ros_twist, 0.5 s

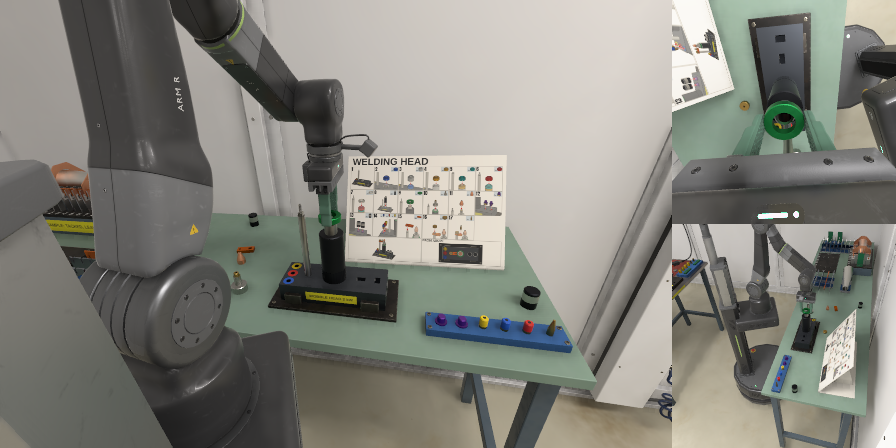R 333 -251 221, 0 0 -100, -91 42 0, 49. Base. Camera -247 -154 504, 87 -16 -46, -22 -97 -6

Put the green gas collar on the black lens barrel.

twist: {linear: {x: 0.000, y: -0.001, z: -0.035}, angular: {x: 0.00, y: 0.00, z: 0.00}}
gripper: {position: 0.040}
cmd_vel: {linear: {x: 0.000, y: 0.000}, angular: {z: 0.000}}
